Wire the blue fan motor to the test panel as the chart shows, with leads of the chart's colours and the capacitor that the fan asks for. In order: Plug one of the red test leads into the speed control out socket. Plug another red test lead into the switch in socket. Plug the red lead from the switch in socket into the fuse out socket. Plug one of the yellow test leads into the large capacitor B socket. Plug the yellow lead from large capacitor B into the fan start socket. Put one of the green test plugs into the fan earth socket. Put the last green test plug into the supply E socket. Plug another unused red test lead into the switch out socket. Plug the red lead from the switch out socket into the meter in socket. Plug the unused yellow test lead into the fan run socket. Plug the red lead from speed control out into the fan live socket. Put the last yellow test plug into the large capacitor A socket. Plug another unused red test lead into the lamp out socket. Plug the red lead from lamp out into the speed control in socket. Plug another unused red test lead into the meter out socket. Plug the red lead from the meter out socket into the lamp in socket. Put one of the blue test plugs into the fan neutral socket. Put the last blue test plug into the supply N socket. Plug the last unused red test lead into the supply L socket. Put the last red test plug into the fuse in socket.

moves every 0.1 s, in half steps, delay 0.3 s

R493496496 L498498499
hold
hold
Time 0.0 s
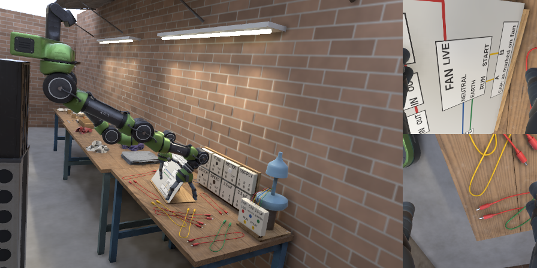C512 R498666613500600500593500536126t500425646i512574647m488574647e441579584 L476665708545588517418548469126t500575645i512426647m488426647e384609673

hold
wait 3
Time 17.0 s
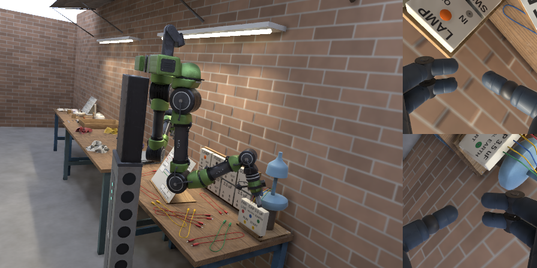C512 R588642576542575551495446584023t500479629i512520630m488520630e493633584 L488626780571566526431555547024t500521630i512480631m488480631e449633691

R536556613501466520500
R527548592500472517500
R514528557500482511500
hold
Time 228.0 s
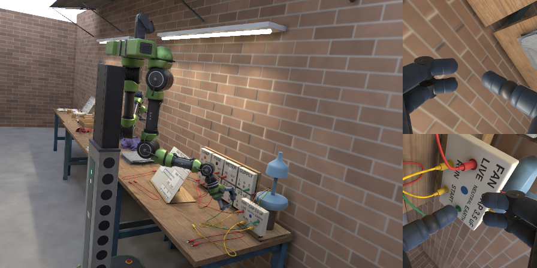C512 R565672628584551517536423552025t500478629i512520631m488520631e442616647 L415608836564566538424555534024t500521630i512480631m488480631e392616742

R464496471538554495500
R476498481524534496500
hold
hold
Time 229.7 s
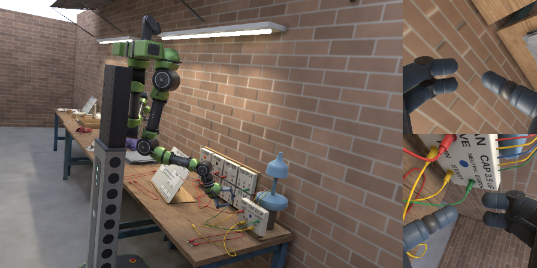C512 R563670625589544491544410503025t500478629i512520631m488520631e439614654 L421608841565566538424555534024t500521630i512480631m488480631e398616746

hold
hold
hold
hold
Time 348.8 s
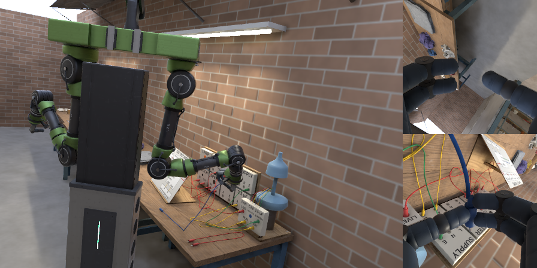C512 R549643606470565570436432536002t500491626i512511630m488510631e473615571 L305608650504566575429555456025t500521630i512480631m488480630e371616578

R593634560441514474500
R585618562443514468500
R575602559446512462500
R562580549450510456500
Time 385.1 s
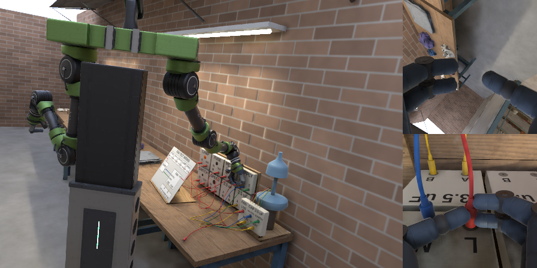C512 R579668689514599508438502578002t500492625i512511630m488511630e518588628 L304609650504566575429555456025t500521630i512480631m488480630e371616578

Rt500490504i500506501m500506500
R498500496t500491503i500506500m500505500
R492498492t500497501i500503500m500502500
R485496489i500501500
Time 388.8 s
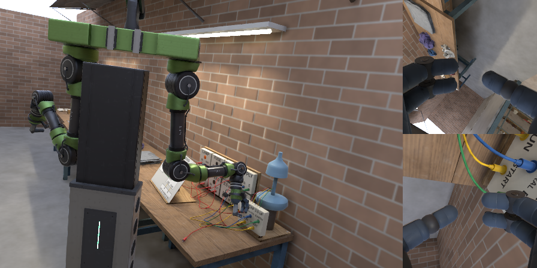C512 R577677600540591504554473580024t500479630i512520630m488520630e487616574 L305608650504566575429555456025t500521630i512480631m488480630e371616578

R500500498500502500500
hold
hold
R500498498 B501501499
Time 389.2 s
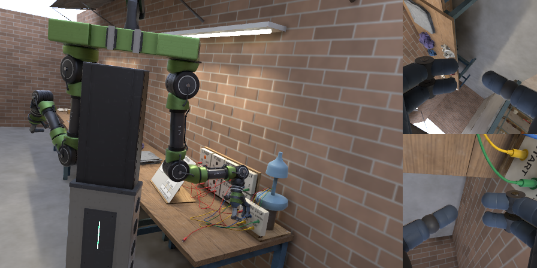C512 R577678596540592501560473576024t500479630i512520630m488520630e487616573 L305608650504566575429555456025t500521630i512480631m488480630e371616578

B505503495
B512507490
B519512485
B525516480
B531519474
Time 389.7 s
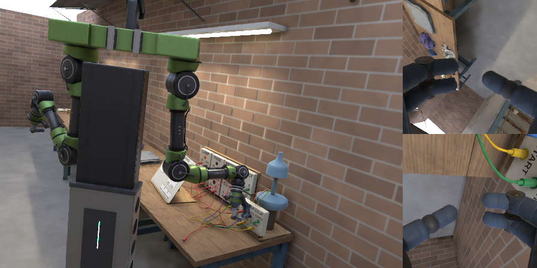C512 R577678596540592501561473575024t500479630i512520630m488520630e486616575 L305608652505566575429555457025t500521630i512480631m488480630e370616581

B537522469
B543525465
B547527462
B551529458
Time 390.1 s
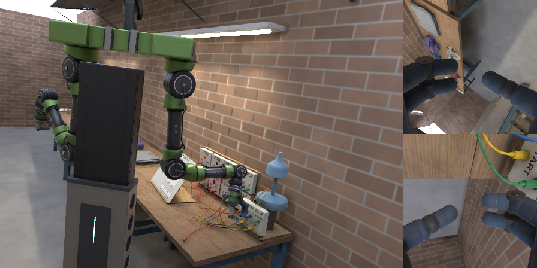C512 R573678598540592498565473571024t500479630i512520630m488520630e481616583 L305608671510566575426555461025t500521630i512480631m488480630e365616598

B555532455
B559534452
B561535450
B563536448
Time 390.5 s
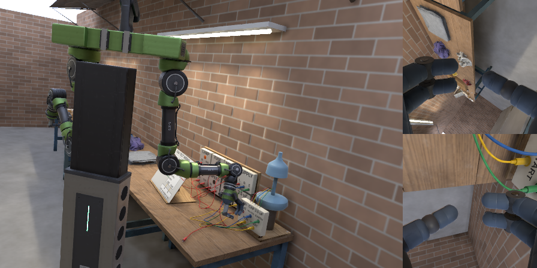C512 R567678601539592494573473563024t500479630i512520630m488520630e473616599 L309608705518566573422555470025t500521630i512480631m488480630e360616627

B565537447
B565537447
B565536447
B564536448
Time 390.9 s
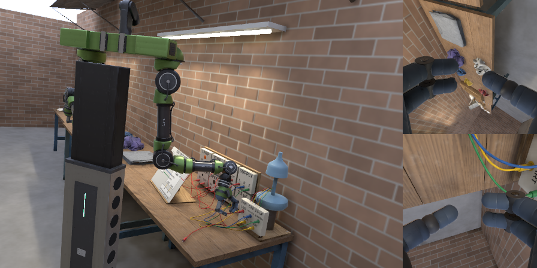C512 R559678608538592488581473552024t500479630i512520630m488520630e466616619 L320608748529566570419555482025t500521630i512480631m488480630e358616663

B563536449
B560535451
B557533453
B554531455
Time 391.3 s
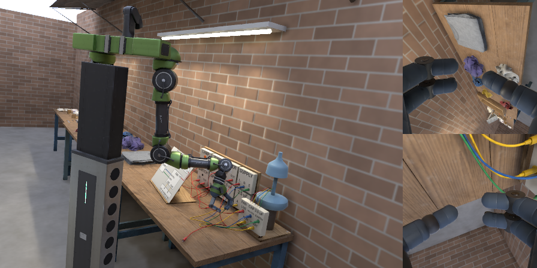C512 R552678615536592482588473539024t500479630i512520630m488520630e462616640 L338609791539566564417555494025t500521630i512480631m488480630e363616701

B550529458
B546526462
B540523467
B535521472
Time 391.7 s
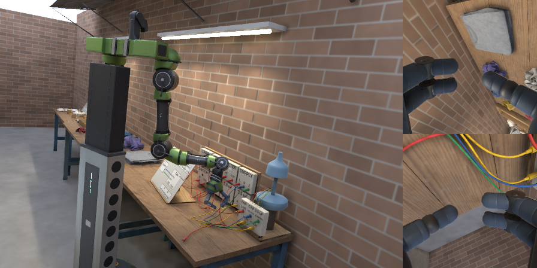C512 R547678622533592477593473526024t500479630i512520630m488520630e461616658 L359609826548566558417555506025t500521630i512480631m488480630e371616732

B529518476
B523514481
B516510486
B510506492
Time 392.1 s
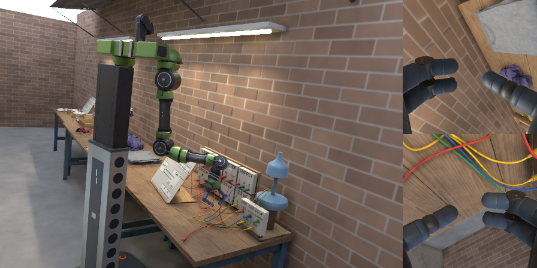C512 R545678628530592474595473518024t500479630i512520630m488520630e462616671 L376609848553566554418555513025t500521630i512480631m488480630e378616751

hold
hold
hold
hold
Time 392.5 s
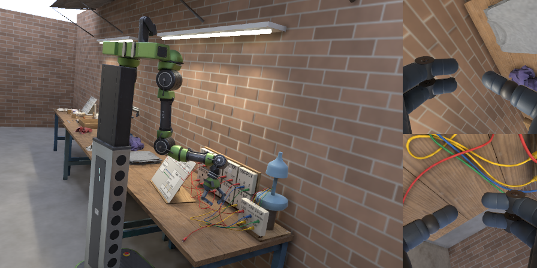C512 R544678630530592473595473514024t500479630i512520630m488520630e463616675 L383609856555566552418555516025t500521630i512480631m488480630e381616758

hold
hold
hold
hold
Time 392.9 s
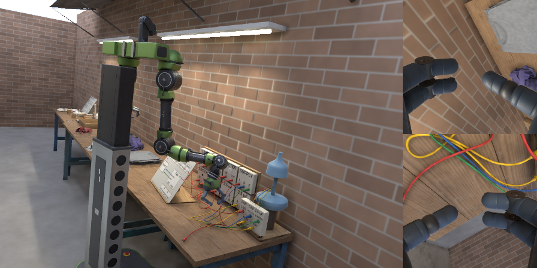C512 R544678629530592474595473514024t500479630i512520630m488520630e463616674 L383608854555566552418555516025t500521630i512480631m488480630e381616757

hold
R497500494
R487508476501508501500
R473518454503516506500
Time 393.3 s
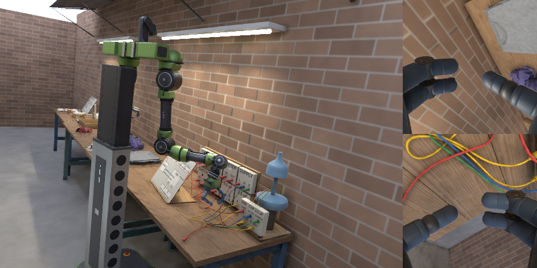C512 R544678629530592473595473514024t500479630i512520630m488520630e463616674 L383609855555566552418555516025t500521630i512480631m488480630e381616758

R452530423504526510500
R438536398506534511500
R425540385507540513500
R419540379507542513500
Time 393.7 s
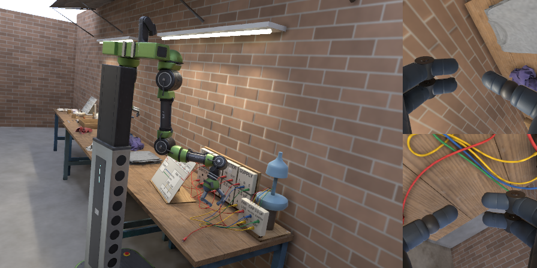C512 R542680625527592473596475509024t500479630i512520630m488520630e465616673 L383608855555566552418555516025t500521630i512480631m488480630e381616758

R414538379507544513500
R409538384509544514500
R408542397513542515500
R410548415516536518500
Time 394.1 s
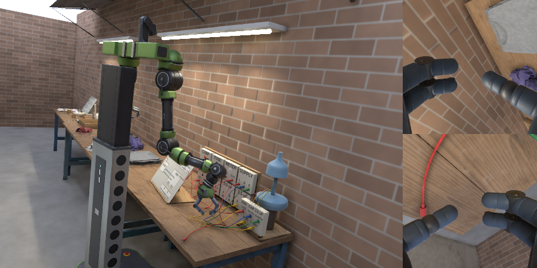C512 R531686609516595473598481490024t500479630i512520630m488520630e469615669 L383608855555566552418555516025t500521630i512480631m488480630e381616758

R429548447516526518500
R447542477514516517500
R470526496511508511500
R486512503506502506500
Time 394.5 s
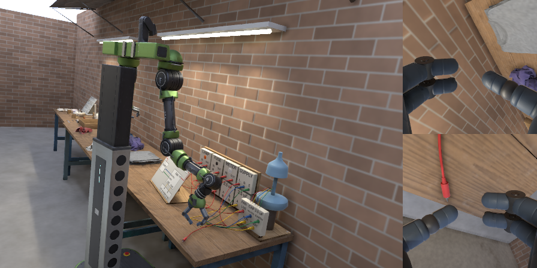C512 R515694590500598478593492464024t500479630i512520630m488520630e477612655 L383608855555566552418555516025t500521630i512480631m488480630e381616758

hold
hold
hold
hold
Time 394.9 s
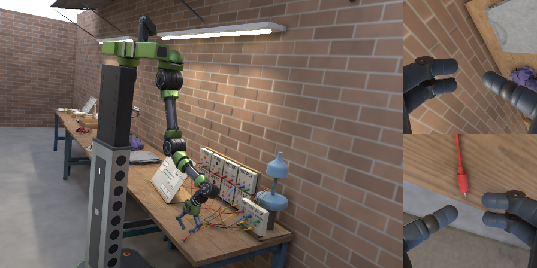C512 R510699589493599484591500459024t500479630i512520630m488520630e479611652 L383608855555566552418555516025t500521630i512480631m488480630e381616758

hold
hold
R500500500
hold
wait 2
